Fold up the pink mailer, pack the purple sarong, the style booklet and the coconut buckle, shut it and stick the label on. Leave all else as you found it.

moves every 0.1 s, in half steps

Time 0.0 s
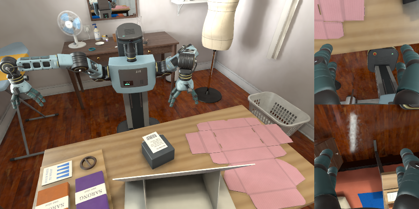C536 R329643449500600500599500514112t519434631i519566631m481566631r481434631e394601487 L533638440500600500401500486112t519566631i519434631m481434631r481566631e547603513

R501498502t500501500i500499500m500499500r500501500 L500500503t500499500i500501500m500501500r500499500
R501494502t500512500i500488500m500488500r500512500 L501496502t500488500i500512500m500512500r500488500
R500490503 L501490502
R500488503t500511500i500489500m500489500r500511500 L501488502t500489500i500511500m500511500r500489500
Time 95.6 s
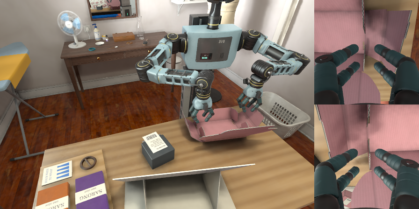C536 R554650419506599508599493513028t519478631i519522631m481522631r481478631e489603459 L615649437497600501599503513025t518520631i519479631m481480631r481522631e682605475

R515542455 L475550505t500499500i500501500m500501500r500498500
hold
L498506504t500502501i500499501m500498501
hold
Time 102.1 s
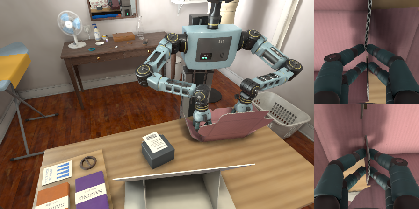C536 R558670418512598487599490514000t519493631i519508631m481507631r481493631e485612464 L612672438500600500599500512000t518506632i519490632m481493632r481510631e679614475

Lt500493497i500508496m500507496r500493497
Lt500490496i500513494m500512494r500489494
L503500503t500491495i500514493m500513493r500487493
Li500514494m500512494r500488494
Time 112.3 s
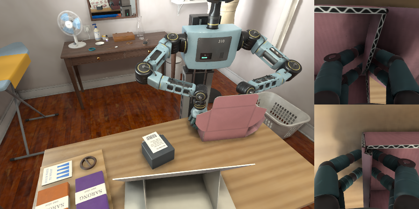C536 R557679439507600501599493512010t519487627i519513628m481513628r481487627e483609465 L612679438501599488599500513000t518504630i519491630m481495630r481508630e680616478

R490504500504498479500t500504498i500484492m500484492r500514494 Li498532478m498528481r498472483
R490504500503498485500i500482491m500483491 Li498532478m498528481r498472483
Rt500504499i500481491m500482491r500514495 Li498532478m498528481r498472483
R494502499502500496500i500480489m500481490r500514494 Li498532478m498528481r498472483
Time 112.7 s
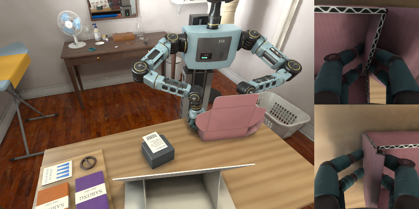C536 R556680439516599502598484513007t519489626i519513628m481512628r481490626e479609468 L612679438501599488599500513000t518504630i519491630m481495630r481508630e680616478

R496502501t500504499i500479488m500480489r500514494 Li498532478m498528481r498472483
Rr500514494 Li498532478m498528481r498472483
Ri500481489 Li498532478m498528481r498472483
Li498532478m498528481r498472483
Rr500513495 Li498532478m498528481r498472483
Rm500481489 Lt503481490i498532478m498528481r498472483
Li498532477m498528481r498472483
Rt500500501i500486493m500486493r500508498 Lt501490496i499518491m499515492r499485493
Rt500498501i500489494m500490494r500505499 Lt500500499i500501500m500501500r500500499
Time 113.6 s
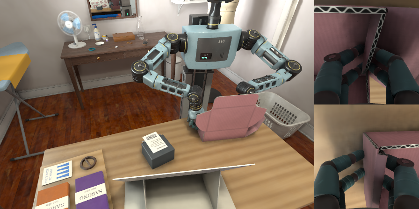C536 R556680439517599502598483512005t519490626i519511628m481511627r481491626e479609468 L612679438501599488599500513000t518504631i519491630m481495630r481508630e680616477

Rt500496502i500490495m500491496r500503500 Lt500502500i500498500m500498500r500502500
Ri500491496m500492496r500501501 Lt500504500i500496500m500496500r500504500
Rt500497501i500493497m500494497 Lt500513500i500490500m500489500r500510501
Rt500499500i500497498m500497498r500505498 Lt500521500i500481500m500480500r500519501
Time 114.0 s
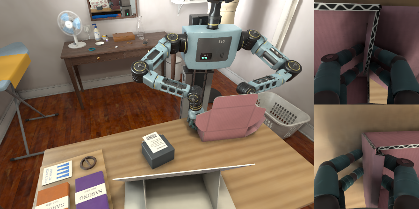C536 R556680439517599502598483512008t519486628i519510627m481510627r481488628e478609468 L612680438501599489599500512007t518509630i519486630m481488630r481514630e680616478

Rr500505498 Lt501523500i500479500m500485501
Ri500498499m500498499 Lt501522500r500517500
Rt500499500r500503499 Lt501519501i500499500r500508500
Li500505500r500497500
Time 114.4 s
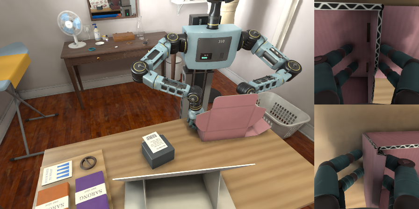C536 R556680439517599502598483512010t519485628i519512628m481512627r481489628e478609468 L612680438501599489599500512047t519532630i519469631m481476631r481531631e680616477

Rm500497499 Li500501500m500501499r500499500
Rt500505500i500491498m500492498r500508498 Lt500494500i500506499m500508498r500492499
Lt500487499i500512497m500514495r500488497
Lt500485498i500515496m500516495r500485496
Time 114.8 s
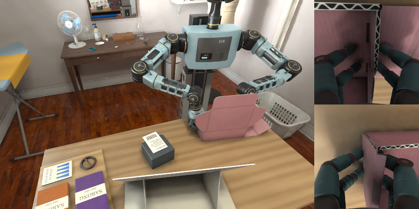C536 R556680439517599502598483512006t519488628i519511628m481511628r481489628e478609468 L612680438501599489599500512033t519526629i519477629m481485629r481521629e680616478

Rr500508497 Lt500488499i500513497r500487497
Lt500491499i500510498m500505499r500490498
Ri500493497 Lt499504503i500492503m500485504r500509503
Lt499507504i500490504r500511504
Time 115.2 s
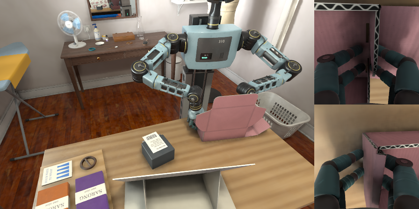C536 R556680439517599502598483512006t519488628i519511628m481511628r481489628e478609468 L612680439501599489599500512018t519518629i519484629m481487628r481516629e680616478

Lt499510504
Rm500493497 Lt500509503m500493502
Lt500508502
Lt500508501
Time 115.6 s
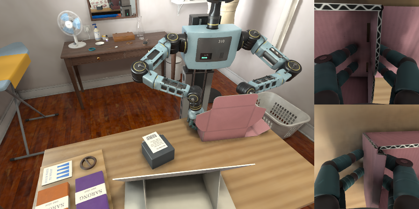C536 R555680439517599502598483512006t519489628i519511628m481511628r481489628e478609468 L612680438502599489599500512030t518523632i519477631m481476631r481523631e680616477

L504486502501500502500
L506456501507500502500
L506426501513500503500
L506406501515500503500t500497499
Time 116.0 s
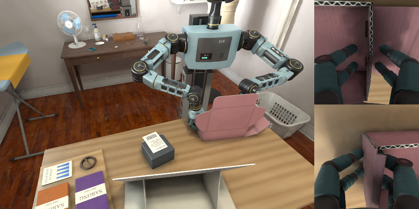C536 R556680439517599502598483512006t519489628i519511628m481511628r481489628e478609468 L613673439501600493599500513037t518529632i519476631m481476631r481523631e681614477

L499404496513500507500t500486499i500505500m500505500r500495500
L488406489511502517500t500486499
L468420480506502526500t500491500i500505500m500505500r500495500
L440440471501500533500t500495500i500505500m500505500r500495500
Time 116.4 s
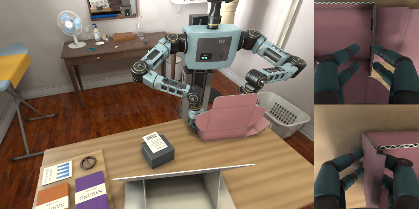C536 R555680439517599502598483512006t519488628i519511628m481511628r481489628e478609468 L610658436491600499599509512019t518516631i519481631m481480631r481519631e681609476

L413464465497500534500i500505500m500505500r500495500
L390486463496500529500t500497499i500502499m500502499r500498499
L376500465496500527500t500494498i500507498m500508498r500493498
L369508465496500524500t501500500i500502500m500502500r500498500e413516460
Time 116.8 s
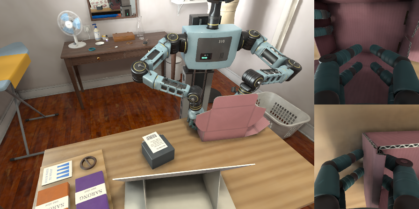C536 R555680439517599502598483512006t519488628i519511628m481511628r481489628e478609468 L592656430475597498596525512009t518512630i519486630m481486630r481514630e673611471

L366512465495500522500
L366512465495500522500t500503501m500499501r500501501
L377520469495500519500
L393530473497500518500
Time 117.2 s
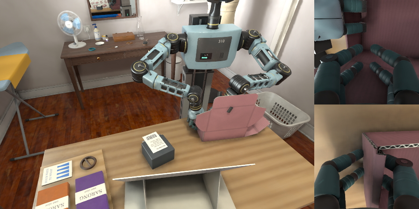C536 R555680439517599502598483512006t519488628i519511628m481511628r481489628e478609468 L570658424464593497593536512012t519514631i519486631m481486631r481514631e658614465

L424532482496498514500
L458524490496498508500
hold
hold
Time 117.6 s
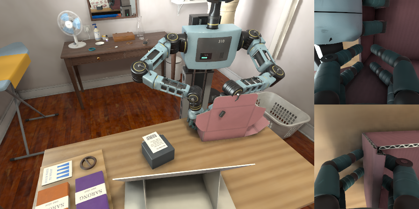C536 R555680439517599502598483512006t519488628i519511628m481511628r481489628e478609468 L563662422460592495591540512012t518514631i519486631m481486631r481514631e650616464

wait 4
L503498503
hold
hold
hold
Rt500503498i500491496m500491496r500509496 L500502503
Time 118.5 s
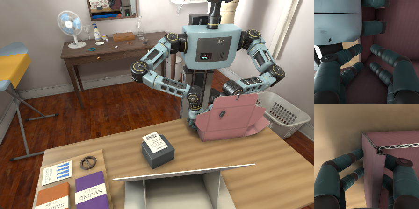C536 R555680439517599502598483512006t519488628i519511628m481511628r481489628e478609468 L563662422460591495591540512012t518514631i519486631m481486631r481514631e651616465

Rt500504498m500490496r500510496 L497504503
Ri500490495 L495506504
L495506504
L500508503
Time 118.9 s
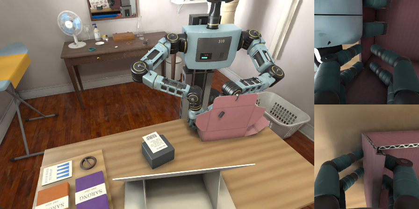C536 R555680439517599502598483512005t519489628i519510628m481510628r481489628e478609468 L562663422460591495591540512012t518514631i519486631m481486631r481514631e650617465

L503512503
R501504502 L507518502
R501506502 L510520502
R501510502i500491496 L513526503
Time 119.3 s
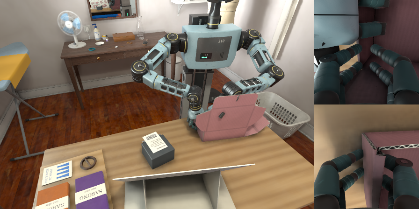C536 R555680439517599502598483512005t519489628i519510628m481510628r481489628e478609468 L563664422459591495590541511014t518514631i519484631m481484631r481514631e650617465

R501512502 L514532504
R501514502 L515536503i500503500m500503500
R501516502 L514540504i500505500m500505499
Rm500489495 L511538504i500508499m500508499
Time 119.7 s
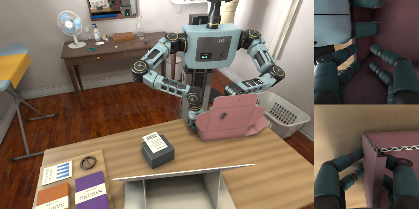C536 R555681439517599501598483512005t519489627i519510628m481510628r481490627e479609468 L565665423457590494589544511020t518514631i519478632m481478632r481514631e653618466

Li500511499m500511498
L504536502i500514498m500514497
Li500516497m500516497
Li500518497m500518496
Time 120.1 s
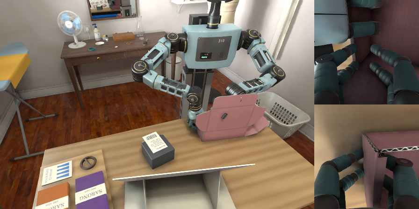C536 R555681439517599501598483512005t519489627i519510628m481510628r481490627e479609468 L565665423456589494589545511021t518514631i519477633m481477633r481514631e654619467

Li500520496m500520495
Li500521495m500521495
Li500522495m500522494
Li500523494m500523493
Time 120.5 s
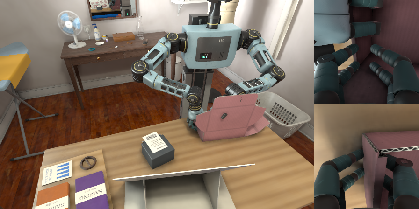C536 R555681439517599501598483512005t519489627i519510628m481510628r481490627e479609468 L565665423455589494589545511019t518514631i519479633m481479633r481514631e654619467

Li500524493m500524493
Li500525493m500524492
Li500526492m500525491
Lm500525491
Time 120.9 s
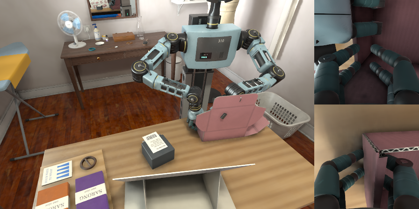C536 R555681439517599502598483512005t519489627i519510628m481511628r481490627e479609468 L564665423455589494589545511017t518514631i519481632m481481632r481514631e653619467

Rt500502499i500490495r500508497 Li500526491m500526490
Rt500505498i500485493m500484492r500513495 L507528502i500527490m500526490
Rt500510496i500479488m500478487r500520491 L500498503i500527490m500526489
Ri500478487m500477486r500521490 L501464504503500487500t500507500i500520491m500519491r500507500
Rt500510496 L531442516503500485500t500519500i500505495m500493499r500519500e517462486
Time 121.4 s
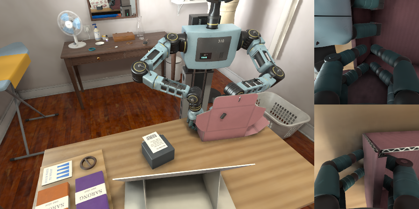C536 R555681439517599502598483512004t519490627i519510628m481510628r481491627e479609468 L564664423458591495590542512001t518515631i519499627m481501625r481515631e652618466

Rt500511495m500478488r500521488 L566420531502502483500t500523500i500471504m500468506r500523500
L599428546504502479500i500465506m500464506
L616438550504502479500t500494500i500490504m500492503r500494500
L623450550503500482500i500502501
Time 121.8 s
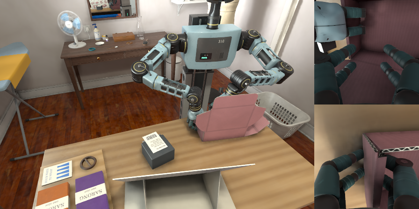C536 R555681439517599502598483512003t519490627i519510628m481510628r481491627e478609469 L577652429467594496594533512046t518535632i519473631m481471631r481534631e663612466

L627458549503500487500t500488500i500505500m500505500
L632468548t500493500i500504500m500505500
L634476548t500497499i500502499m500502499r500497499
L636482547t500493498i500511497m500512497r500490497
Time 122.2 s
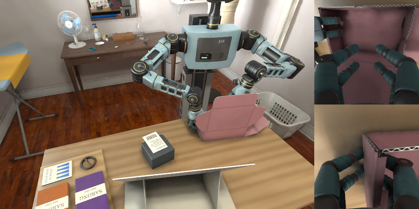C536 R555681439517599502598483512003t519490627i519510628m481510628r481491627e478609469 L598646436472596496595529512026t518522632i519480631m481479631r481522631e680609474

L636486544503500500500t500498499i500502499m500502499r500497499e608474595
L639492541500500513500t500493499i500508498m500508498r500491498
L641498537499500527500t500500501i500496501m500496501r500502501
L643504533498502535500
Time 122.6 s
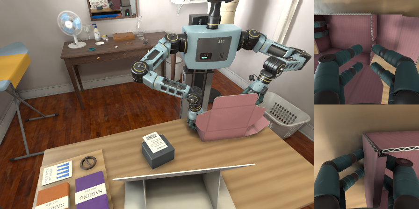C536 R555681439517599502598483512003t519490627i519510628m481510628r481491627e478609469 L620644443466594495593535512015t518516630i519486629m481485630r481515630e698605493

L643508530497502541500
L645510529496502542500
L641512527496500542500t500501500
L634518525494498543500
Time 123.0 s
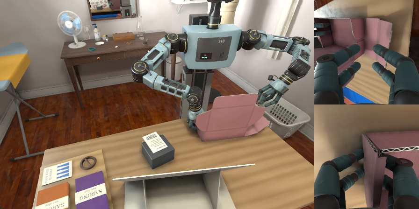C536 R555681439517599502598483512003t519490627i519510628m481510628r481491627e478609469 L643646448444583494582556510021t518519631i519481631m481481631r481519631e708595519

L616530522494498543500
L574554517493498545500
L531580513492500548500
L498600510492500548500
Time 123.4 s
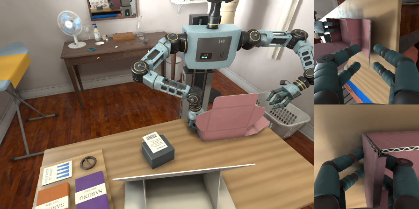C536 R555681439517599502598483512003t519490627i519510628m481510628r481491627e478609469 L658653451425565491565576508022t518519631i519481631m481481631r481519631e709590527

L477608506494500546500
L454610504495500535500
L440600500496498524500
L450568499497498513500
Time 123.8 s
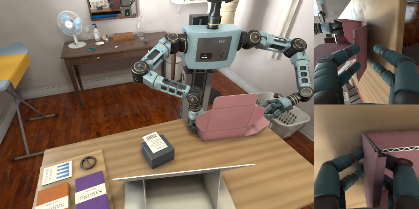C536 R555681439517599502598483512003t519490627i519510628m481510628r481491627e478609469 L652670451412546490546589506022t518519631i519481631m481481631r481519631e707602520

L472534500
hold
hold
hold
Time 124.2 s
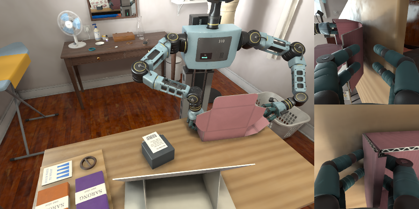C536 R555681439517599502598483512003t519490627i519510628m481510628r481491627e478609469 L648674451411544489543590506022t518519631i519481631m481481631r481519631e707606519

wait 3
L497500500
hold
hold
L499500498
hold
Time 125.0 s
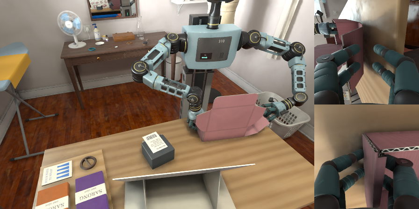C536 R555681439517599502598483512003t519490627i519510628m481510628r481491627e478609468 L648674451411544489544590506022t518519631i519481631m481481631r481519631e707606519

hold
L496498501t500501500i500498500m500498500r500502500
L476496499500500497500t500513500i500486500m500487500r500514500
L453490497501500492500t500521500i500479500m500479500r500521500e502490496
L435472493502500483500e504480492
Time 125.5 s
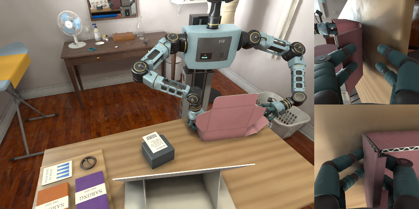C536 R555681439517599502598483512003t519490627i519510628m481510628r481491627e478609469 L645674451412545489545589506042t518530632i519471631m481472631r481529631e707606518

Rm500478487r500521490 L427456493502500477500i500488500m500488500
L423452491502500480500m500494500
L421462492m500496500
L423478491500500497500m500497500
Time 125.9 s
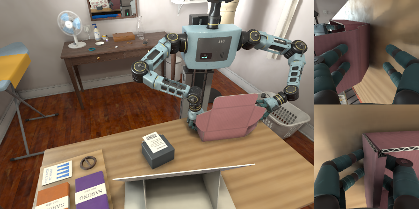C536 R555681439517599502598483512003t519490627i519510628m481510628r481491627e478609468 L633668449417555489554584507064t518540631i519460631m481460631r481540631e707603517

L423490491499500506500m500497500
L423498491499500508500
L426504491499500511500m500499500
L432506493500500503500
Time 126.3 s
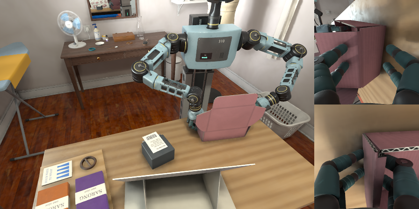C536 R555681439517599502598483512003t519490627i519510628m481510628r481491627e478609468 L620667448415552489551586507064t518540631i519460631m481458631r481540631e705607512

L441506494501500494500m500501500
L452508495502500477500m500502500
L465510498505500465500t500497500i500503500m500505500r500497500
L472512497505500455500t500494500i500510500m500509500r500490500
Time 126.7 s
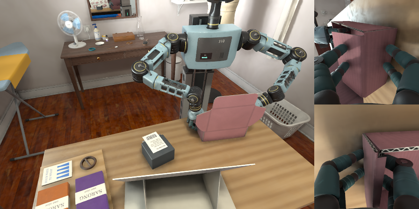C536 R555681439517599502598483512003t519490627i519510628m481510628r481491627e478609468 L612668447420559490558581508064t518540631i519460631m481459631r481540631e703609506

L479512496505500452500m500509500
L482514497505500449500t500494499i500511499m500509499r500490499
L485516497505500449500t500499500i500501500m500501500r500499500e471492436
L485518497505500449500t500495499i500506499m500506499r500491499
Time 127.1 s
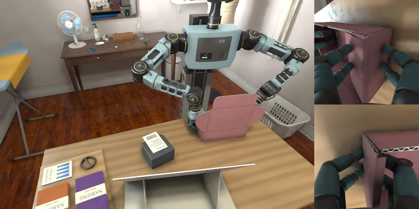C536 R555681439517599502598483512003t519490627i519510628m481510628r481490627e478609468 L609670447438578493578562510049t518534631i519468630m481468630r481533630e700608498

L487520497506500451500m500505500
L490522498506500454500
L492524499506500457500
L494524499504500458500i500502500r500495500
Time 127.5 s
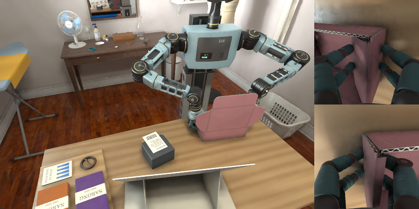C536 R555681439517599502598483512003t519490627i519510628m481510628r481491627e479609468 L608674446461592495591539512043t518531630i519471630m481471630r481530630e694608488

L496522501506500459500m500501500
L498518501503500466500r500495499
L501514502504500473500t500498500i500503500m500502500r500494499
L504510502504500479500t500493499i500510498m500510498r500488498
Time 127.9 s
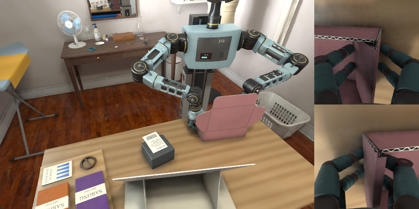C536 R555681439517599502598483512003t519490627i519510628m481510628r481491627e479609468 L608677446480598497597520513041t518530630i519472630m481472630r481528630e687608480

L506510501503500482500t500492499i500511498m500511498r500488498
L504510502503502482500t500491499i500512498m500512498r500487498
L504510502502502483500t500491499i500512498m500511498r500485497
L504508502502502483500i500512497m500511497r500486496
